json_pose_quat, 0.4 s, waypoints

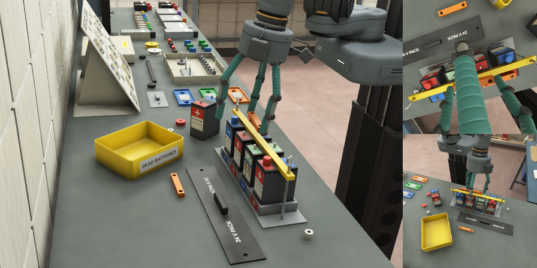R 488 325 159, 17 -1 -99, 46 -89 9, 97. Camera 778 1178 561, -20 -87 -45, -98 21 4
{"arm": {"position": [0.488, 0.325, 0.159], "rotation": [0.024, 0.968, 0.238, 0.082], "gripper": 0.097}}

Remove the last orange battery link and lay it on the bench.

{"arm": {"position": [0.553, 0.188, 0.156], "rotation": [0.030, 0.979, 0.184, 0.080], "gripper": 0.088}}
